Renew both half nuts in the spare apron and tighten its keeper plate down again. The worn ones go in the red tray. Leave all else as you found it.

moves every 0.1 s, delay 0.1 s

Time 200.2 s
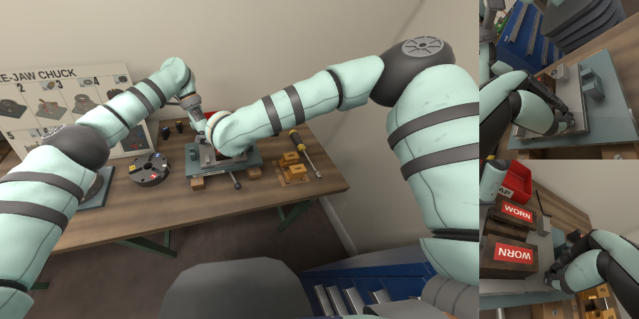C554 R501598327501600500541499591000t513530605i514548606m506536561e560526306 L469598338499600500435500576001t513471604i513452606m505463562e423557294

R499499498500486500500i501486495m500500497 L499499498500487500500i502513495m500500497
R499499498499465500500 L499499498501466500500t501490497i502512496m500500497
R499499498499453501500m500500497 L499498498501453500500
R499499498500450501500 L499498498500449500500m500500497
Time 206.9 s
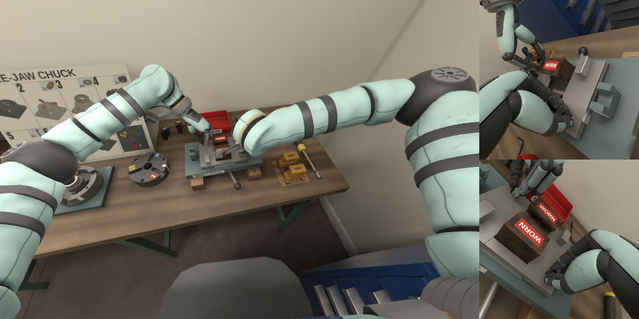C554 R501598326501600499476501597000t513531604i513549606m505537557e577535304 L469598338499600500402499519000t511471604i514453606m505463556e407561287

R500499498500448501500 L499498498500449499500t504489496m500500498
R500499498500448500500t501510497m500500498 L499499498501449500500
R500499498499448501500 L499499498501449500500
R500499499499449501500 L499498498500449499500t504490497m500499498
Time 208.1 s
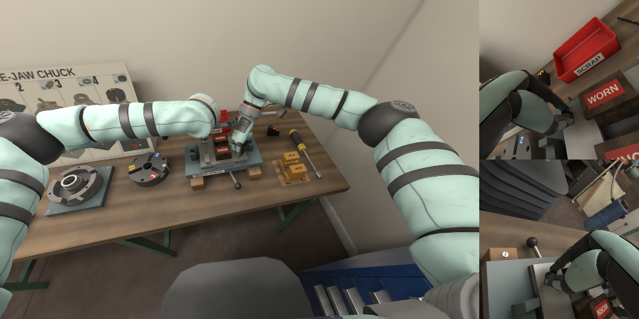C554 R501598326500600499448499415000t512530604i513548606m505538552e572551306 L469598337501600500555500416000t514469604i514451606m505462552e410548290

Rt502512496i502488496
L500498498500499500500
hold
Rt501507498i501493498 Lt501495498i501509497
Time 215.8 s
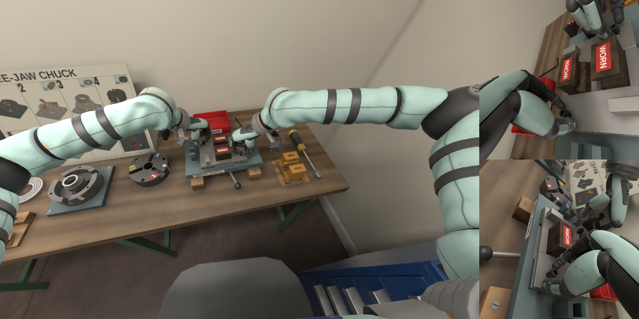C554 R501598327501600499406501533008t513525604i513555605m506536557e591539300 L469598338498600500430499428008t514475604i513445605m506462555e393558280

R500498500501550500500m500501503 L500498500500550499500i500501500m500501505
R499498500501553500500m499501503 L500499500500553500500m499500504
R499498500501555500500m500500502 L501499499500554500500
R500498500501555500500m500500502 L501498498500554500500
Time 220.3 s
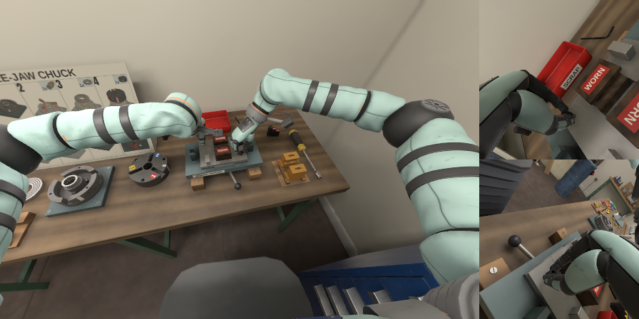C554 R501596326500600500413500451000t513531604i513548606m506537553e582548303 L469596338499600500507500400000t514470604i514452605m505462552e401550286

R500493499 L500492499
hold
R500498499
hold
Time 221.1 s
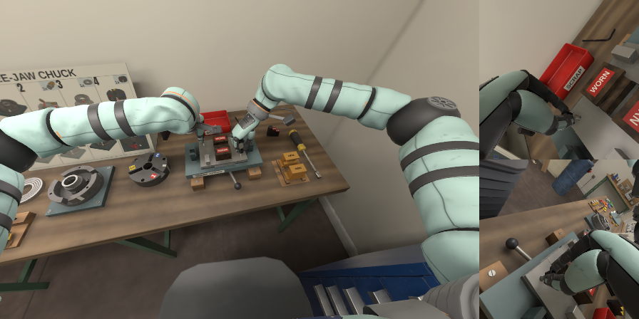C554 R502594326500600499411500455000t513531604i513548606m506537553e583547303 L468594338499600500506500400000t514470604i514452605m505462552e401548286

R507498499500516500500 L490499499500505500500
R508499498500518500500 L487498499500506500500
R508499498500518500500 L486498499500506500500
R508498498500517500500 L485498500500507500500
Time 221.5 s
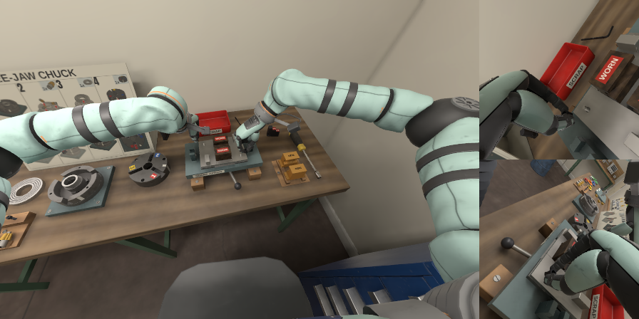C554 R505594326500600499402500478000t513531604i513548606m506537553e590545300 L463594338499600500498500400000t514470604i514452605m505462552e396549283

R508498499500517500500 L485499500500507500500
R507499499500517500500 L487501499500506500500
R508499498500518500500 L489504499500506500500
R508498498500518500500 L492507500
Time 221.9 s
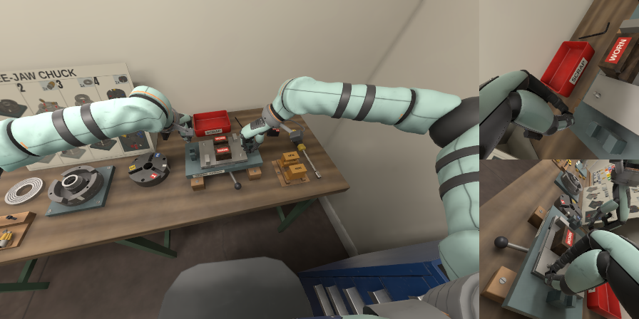C554 R508594326500600499400500505000t513531604i513548606m506537553e596542297 L457594338499600500488500401000t514470604i514452605m505462552e390550278

R508498499500517500500 L496509499
R508499499500517499500 L499508499
R507499498500518499500 L500507499
R506499498500518500500e504490496 L500505499
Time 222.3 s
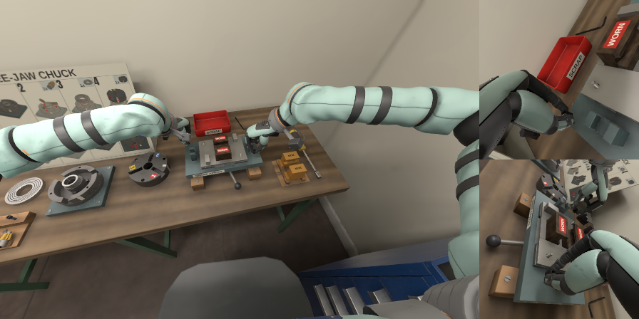C554 R512594326500600499405501532000t513531604i513548606m506537553e601538294 L456599338499600500486500401000t514470604i514452605m505462552e388552276

R506501498500517500500 L501503499
R505508499500512500500 L501502499
R504514499500507500500 L500502499
R503514499500504500500 L500503499
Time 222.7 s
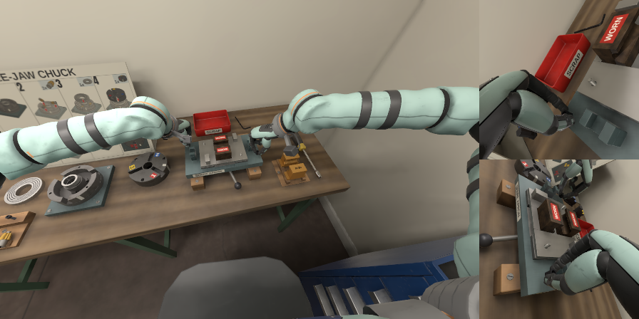C554 R514596326500600499414500551000t513531604i513548606m506537553e602535292 L456600338499600500486500401000t514470604i514452605m505462552e389554276

R501511498 L500502499
R500509498 L500502498
R500506499 L500502498
R500503499
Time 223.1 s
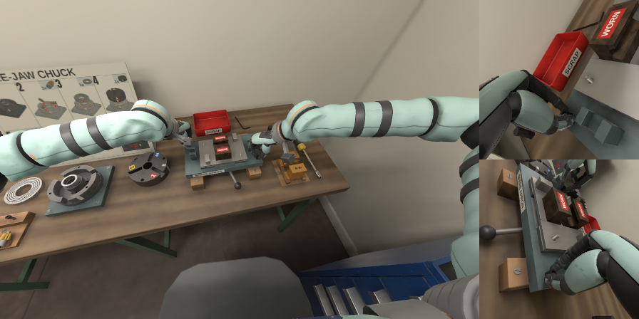C554 R515602326500600499416500554000t513531604i513548606m506537553e603538292 L456602338499600500486500401000t514470604i514452605m505462552e388555276

hold
hold
R500499499500501500500t500505499i501494498 L500498499500499500500t500495498i500505498
R500499499500502500500t500501500i500499500 L500498499500498500500t500499500i500501500
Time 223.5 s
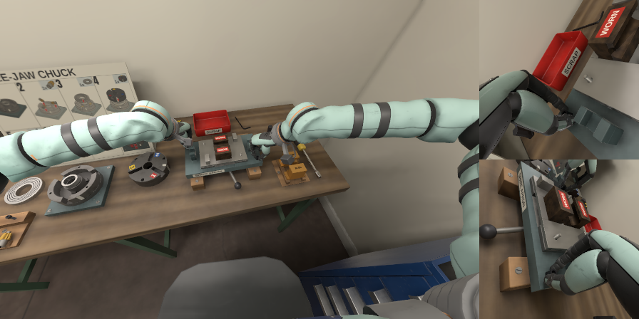C554 R515602326500600499416500554000t513530604i513548606m506537553e602539292 L456602338499600500486500401000t514470604i514452605m505462552e389555276

R500499499500503499500t500499500i500501500 L500499499500498500500t500501500i500499500
R500499499500503500500t500499500i500502500 L500499499500498500500t500501500i500498500
R500499499500503500500t500498500i500502500 L500498499501497500500t500502500i500498500
R500499499501503500500t500498500i499503500 L500498499501497500500t500503500i500497500
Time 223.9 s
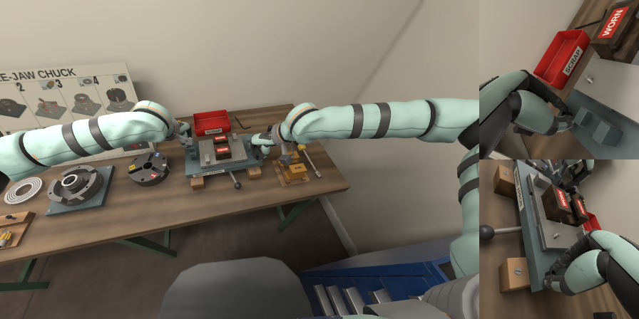C554 R515602326500600499418500557002t513528605i513549606m506537553e602539292 L456602338499600500490500401003t513472605i514450605m505462552e389555276

R500499499501503500500t500491499i499511499m500500503 L500498499500497500500t500508500i500492500m500501504
R500497499500502500500t500486500i499518499 L500497499500497500500t500513500i500486500
R500490499t500487500i500521498m500498505 L500493499t500512500i499487500m500501507
R500483499i500510500m499499506 L500489499t500509500m500501506
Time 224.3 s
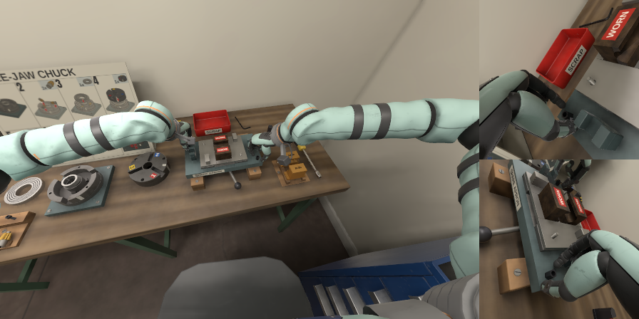C554 R515601326500600500420500560018t513519604i512562605m506537556e602539292 L456602338499600500494500400016t513481605i514440605m505463556e389555277

R500479499i500501500m499500505 L500486499m500500505
R499477499500501500500m500501504 L500484499
R496478502499505501500m500501502 L500483499
R492482507498509503500 L501482498m500500501
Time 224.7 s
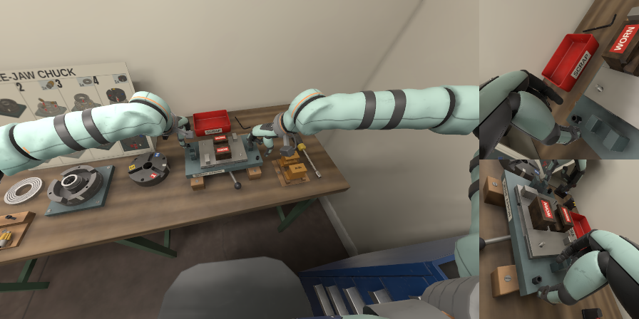C554 R514593326500600499421500562026t513513604i512567605m505536561e603534291 L456596338499600500494500400025t513487605i513435605m505464561e389552277

R489489511498512504500 L504483495500498498500
R486496514497515505500 L508485491500496497500
R485498514497517505500 L514490486500494495500
R485498514497517505500 L518495481501492492500
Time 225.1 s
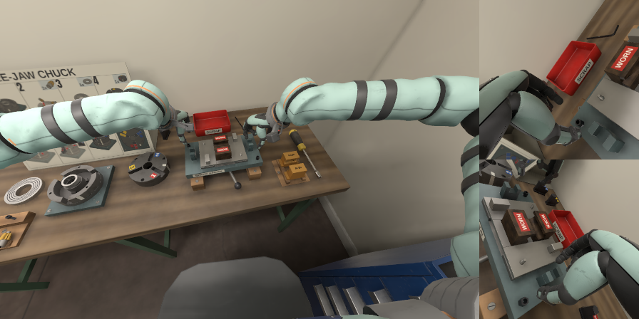C554 R509589332493600495435499576026t513513604i512566605m505537562e598533294 L459589336503600501498501400025t513487605i513435605m505464562e390548278

R486498514497516506500 L519497478501492491500
R486498514498517506500 L520498478500492492500
R485498514497517505500e481500510 L519499480500492492500
R486499513497516505500 L517499482501492493500
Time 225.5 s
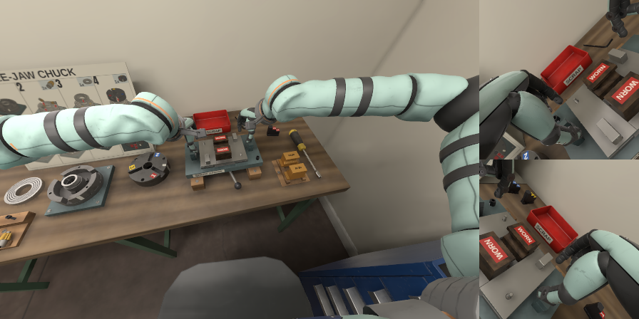C554 R502589338483598494458499591026t513513604i512566605m505537562e591534299 L468589327515599503511501401025t513487605i513435605m505464562e391547279

R488498511498514504500 L514498484500493494500
R491498509499511503500 L511498487500495495500
R494498506499507503500 L508499491500497497500
R496499502499504502500 L505499494500498498500
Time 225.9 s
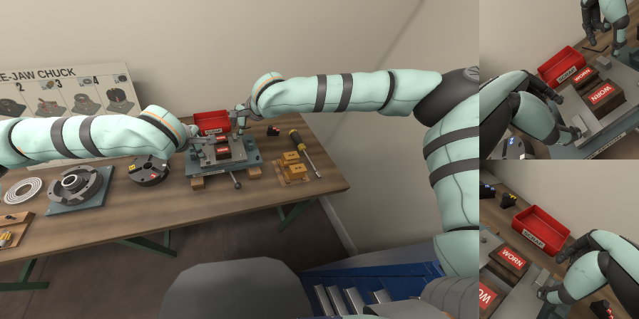C554 R497589344476597494476500597026t513513604i512566605m505537562e584534302 L473589321523597506521501402025t513487605i513435605m505464562e394548281

L503498497
R500498499 L501498498
hold
hold
hold
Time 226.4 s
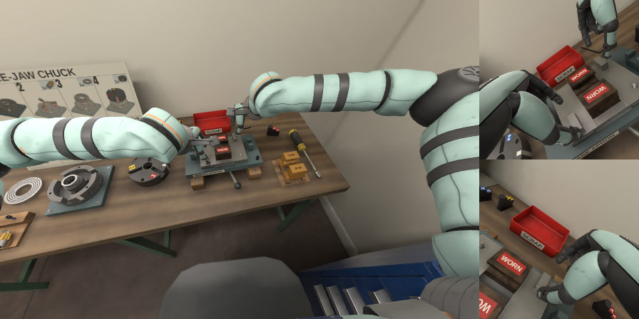C554 R496589344475597494478501598026t513513604i512566605m505537562e583534302 L474589320525597506522500402025t513487605i513435605m505464562e395547282

R502499500501501500500 L501498501500501500500 B499500502
R504499501 L503498503 B498499505
R506498502500502500500 L505499503500502500500 B496497509
R509498503500503500500 L507499505500503500500 B495496512
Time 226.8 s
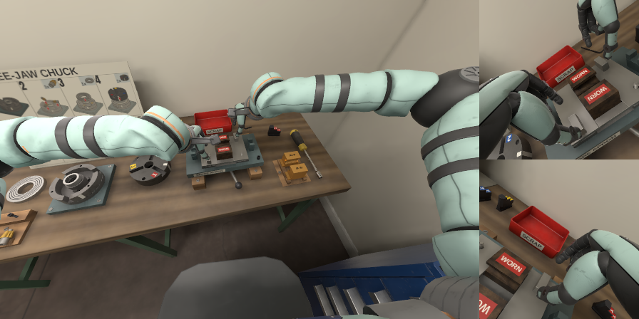C554 R497589345475597495479500598026t513513604i512566605m505537562e584534302 L475589321525597505521500402025t513487605i513435605m505464562e396548283

R511498504500503500500 L509498507501503500500 B494496515
R512499506500503500500 L509498508501503500500 B493495517
R512499507500504500500 L509499509500504500500 B491495519
R514498506500504500500 L511498510500504500500 B491494520
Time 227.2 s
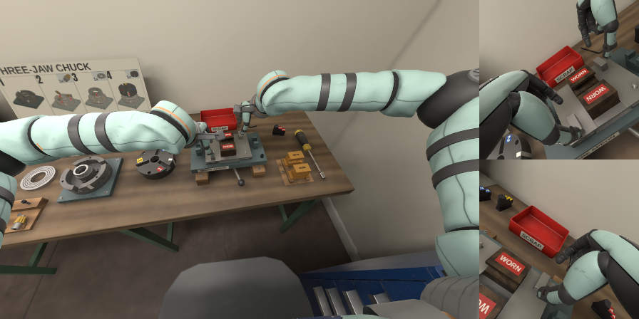C554 R502589348475597496484500599026t513513604i512566605m505537562e586534301 L479589325525597504516500401025t513487605i513435605m505464562e398549285

R514498505500504500500 L511498510500504500500 B491494521
R515499506500504500500 L511498510500504500500 B491494521
R515499507500504500500 L511499510501504500500 B491494521
R513498506500504500500 L510499509501504500500 B492495519
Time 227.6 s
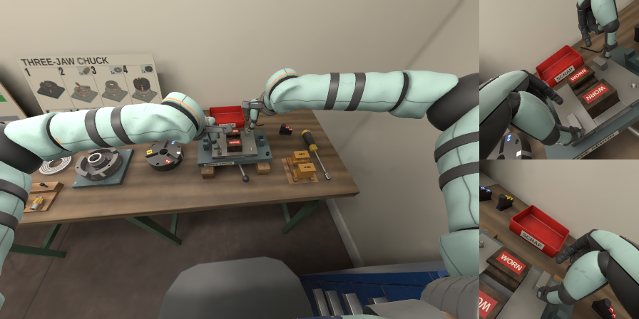C554 R508589351474597497490501600026t513513604i512566605m505537562e590534299 L484589330525597502509500400025t513487605i513435605m505464562e402550288

R512498505500504500500 L510498507500503499500 B493495517
R510499504500503499500 L508498506500503499500 B493496515
R508499502501503499500 L507499505500503500500 B494496513
R506498501501502500500 L504499503 B496497510
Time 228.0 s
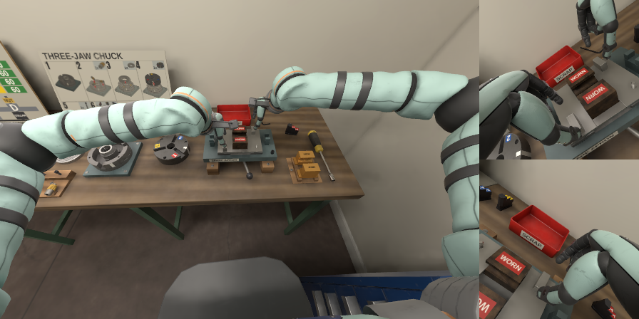C554 R513589354475597498496501600026t513513604i512566605m505537562e592534298 L488589333525597501504500400025t513487605i513435605m505464562e405552289

R504498501 L503498502501501500500 B498498506
L501499501
hold
hold
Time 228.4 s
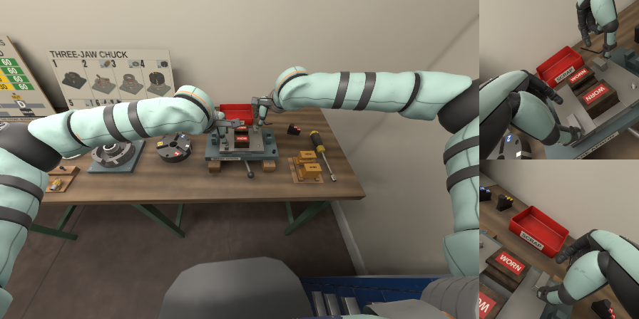C554 R515589354474597499497500600026t513513604i512566605m505537562e593534298 L489589335525597501503500400025t513487605i513435605m505464562e407552289

hold
hold
hold
hold
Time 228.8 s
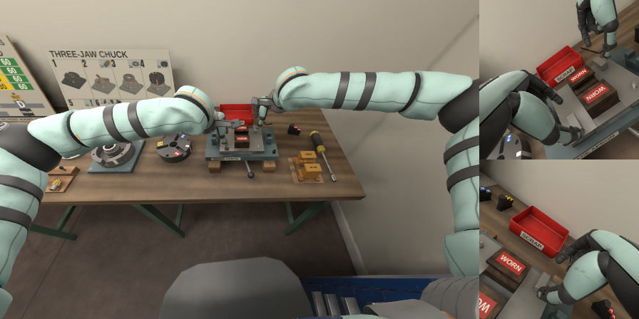C554 R515589354474597499497500600026t513513604i512566605m505537562e593534298 L489589335525597501503501400025t513487605i513435605m505464562e407552289

R499506499t500501500i500498500 L499506499t500499500
R499513499t500504500i500497500 L499513499i500501500
R499515499t500501500i500499500 L499515500500500499500
R499515499 L499515500
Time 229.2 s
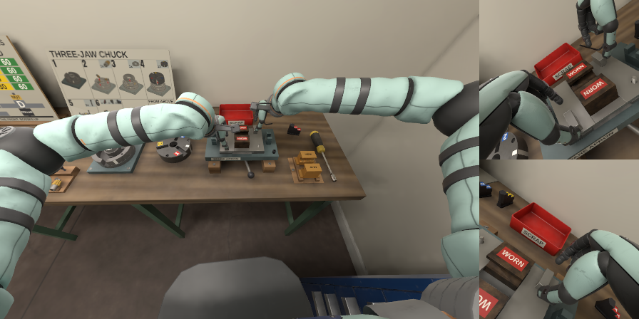C554 R515593354474597499497500600023t513514605i512564605m505537562e593536298 L489593335525597501503500400025t513487605i513435605m505464562e407554288

R499512499501501500500 L499512499
R499507498 L500508498
R499503498500500500500 L500503498
hold
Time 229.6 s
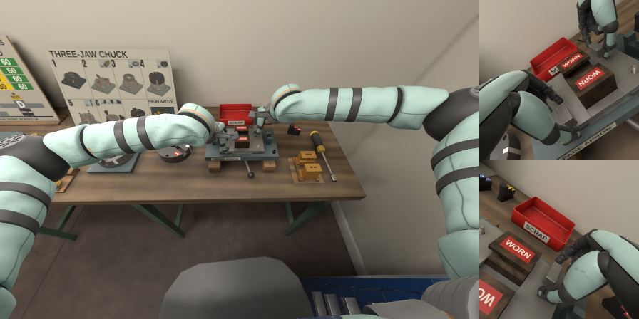C554 R514598354474597500498500600024t513514604i512565605m505537562e592540299 L489598335526597501503500400024t513487605i513435605m505464562e406558288

hold
Rt500502500i500498500 Lt500497500i500503500
Rt500505500i500496500 Lt500495500i500505500
Li500505500
Rt500505500i500496500 Lt500495500i500505500
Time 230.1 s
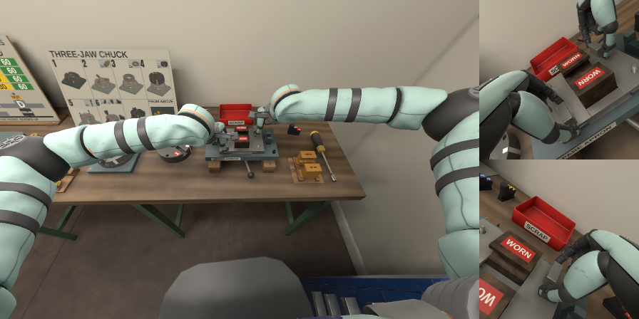C554 R514598354474597499498500600020t513517605i512563605m505537562e592540299 L488598335526597501503500400020t513484605i513438605m505464562e406559288

Rt500504500i500496500 Lt500496500i500505500
Rt500504500i500496500 Lt500496500i500505500
Rt500504500i500496500 Lt500495500i500501500
Rt500502500i500501500 Lt499498499i500504499
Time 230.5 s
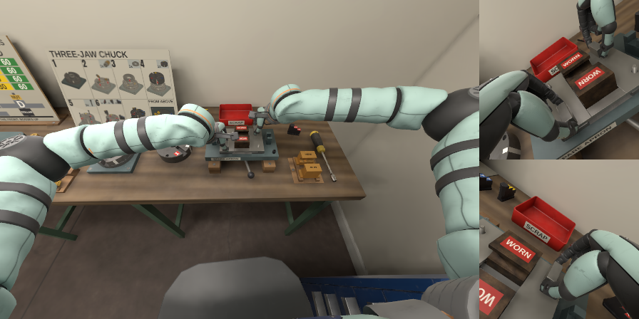C554 R514598354474597499498500600014t513521605i512559605m505537562e592540299 L489598335526597501503500400014t513480605i513442606m505464562e406559288

Rt500505499i501495499 Lt500492498i501510498m500500499
Rt501511497i502489497m500500497 Lt501486496i502516495m500500497
R500498499t501516495i502484496 L500498499t501484496i502518495
R500495499 L500494499t501484495m500500497
R500490499i502485496m500500497 L500490498m500500497
R500486498 L499487498
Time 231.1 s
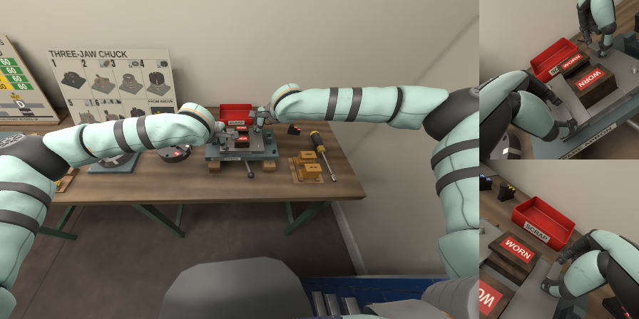C554 R514597354474597499498500600012t513523604i513558605m505537559e592539298 L489597335526597501503500400012t513478604i512443605m505464559e406558287

R500484498m500500497 L499485498m500500497
R499479498m500500497 L499479498
R497476497 L497475497
R490479492500501500500 L488479493500501500500m500500498
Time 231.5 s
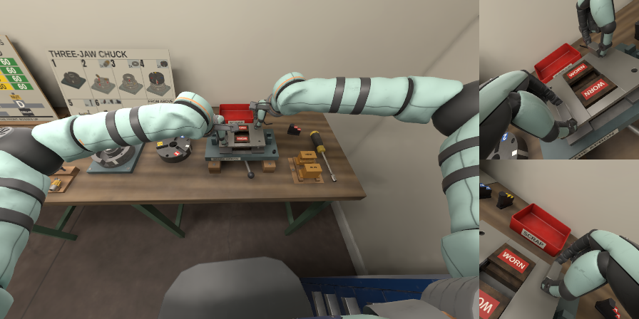C554 R514590354474597500498500600012t513523604i513558605m505537555e593536298 L488590334526597501503500400012t513478604i512443605m505464556e406554288

R481484487m500501498 L479485489500502500500
R471491482500502500500 L469491484500502500500
R465496479500502500500 L463497480499502500500m500499499
R463498477500502500500e470494511 L461499480499503500500
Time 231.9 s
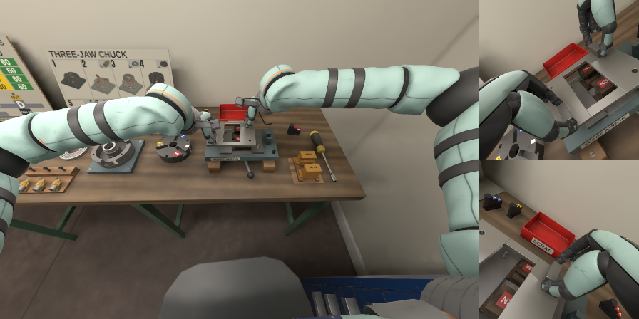C554 R504586348474597500500500600013t513523604i514558605m505538553e587532300 L478586329526597500500500400012t513478604i512443606m505463554e397550283

R463499477500503500500 L461498480500503500500
R464498477500503500500 L462498479500502500500
R465498477500502500500 L463499479500502501500
R465501477500502500500 L463501480500503501500
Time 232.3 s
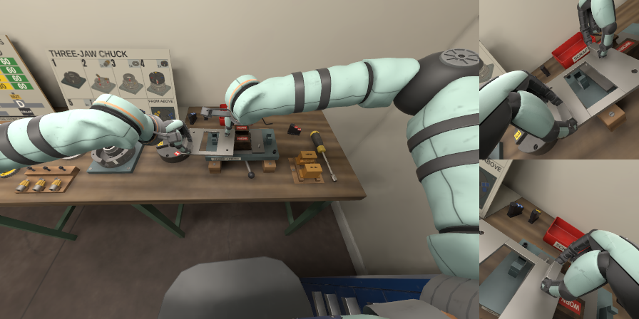C554 R488586338474597501504500600013t513523604i514558605m505538553e574530304 L461586320526596499496500400012t513478604i512443606m505463553e382549269

R465504477500502500500 L463504480499503500500
R466506478500502500500 L464507480499502500500
R466509478501502501500 L465509481500502500500
R467511478501503501500t502516496i501485496 L465511481500502501500
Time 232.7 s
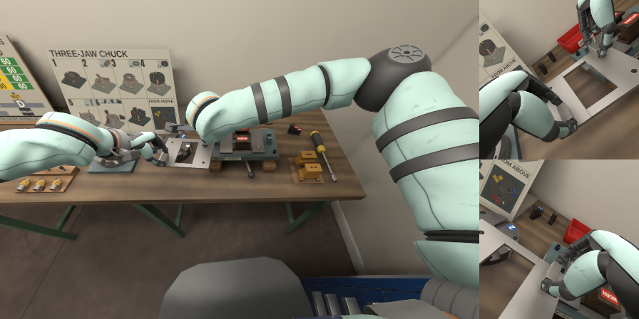C554 R472589329475597502508500600013t513523604i514558605m505538553e557529306 L445589312526596498493500400012t513478604i512443606m505463553e370544250

R469513479 L466513482500502501500
R474519482500502500500 L472520484499502500500
R480526486 L479527487499502500500
R490530492 L489530493
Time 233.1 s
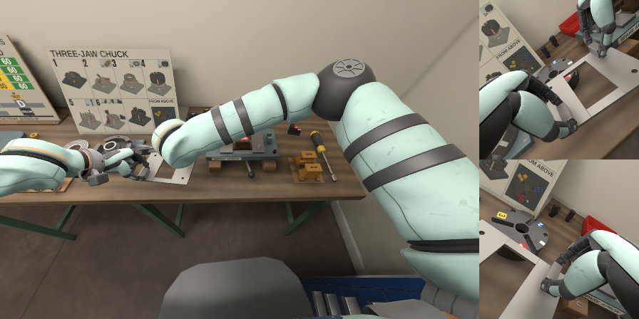C554 R459598321475597503511500599013t513522605i513558605m505538553e540533306 L431598305526596497489500401012t513478604i512443606m505463553e366538233

R498530497 L497529498
R502524500 L501524499
R503516499 L502516498
R502510498 L502510498
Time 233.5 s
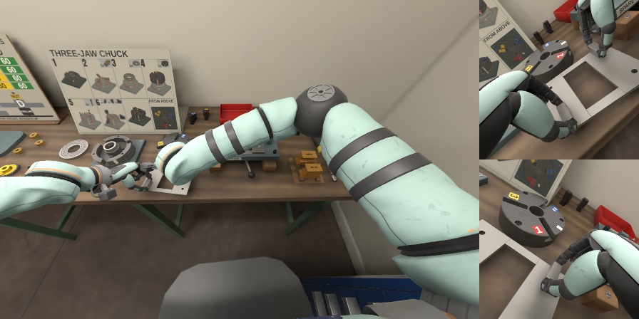C554 R457611320475597503511500599013t513522605i512558605m505538553e535543304 L429611304526596497489500401012t513478604i512443606m505463553e365543232

R501507498 L501507498
R501505499 L501505498
R502504500 L501504499
R502501499
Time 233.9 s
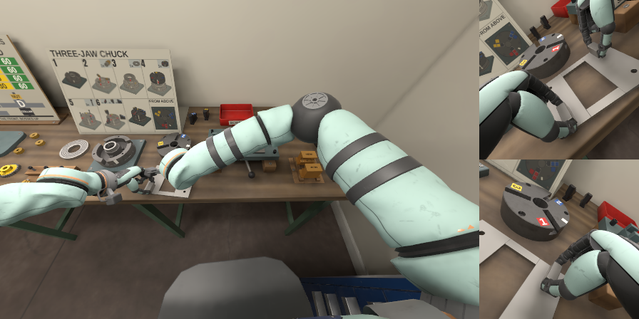C554 R457615320475597503511500599013t513522605i512558605m505538553e535546305 L429615304526596497489500401012t513478604i512443606m505463553e365547233

L501499499
hold
hold
R501500500500499500500t501512497i502489497 L501499499500499500500t501488497i502513496m500500499
Rt500504499i500496499 L501499499500498500500t500496499i501505499m500500499
